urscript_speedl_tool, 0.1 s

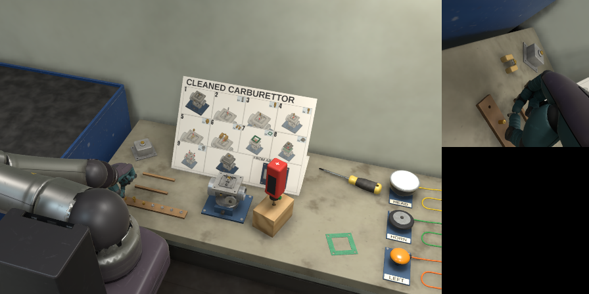R -292 1065 1033, 28 96 7, -3 -6 100, 0, tips 18 37 106, 19 53 108, 6 43 68, -10 41 61, -22 40 55. Base. Camera 1097, 0 65 76, 100 0 0

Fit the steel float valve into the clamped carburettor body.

speedl(in_tool([-0.236, 0.001, -0.013, 0.04, 0.07, 0.35]), a=5)
rq_move(255)
set_thumb([0.000, 0.000, 0.000])
set_index([0.000, 0.000, 0.000])
set_middle([0.000, 0.000, 0.000])
set_ring([0.000, 0.000, 0.000])
set_little([0.000, 0.000, 0.000])
set_base([0.000, 0.000, 0.00])
